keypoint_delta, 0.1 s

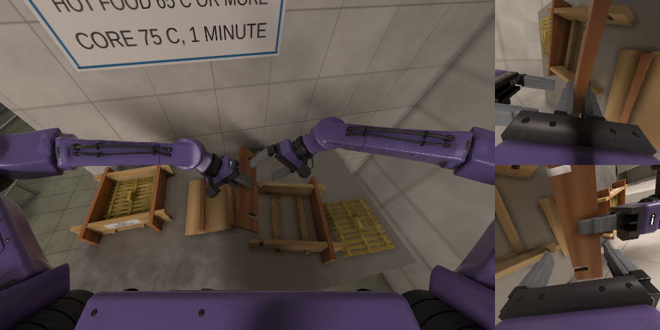R 57 433 323, -71 71 0, -71 -71 -1, 94. L -5 465 286, 70 72 0, -72 70 -1, 18. Base. Head 0 52. Camera 1495, 0 78 62, 100 0 0

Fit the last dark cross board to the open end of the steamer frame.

R564496485501501499500501499 L522494492489504500466533499 B500500500
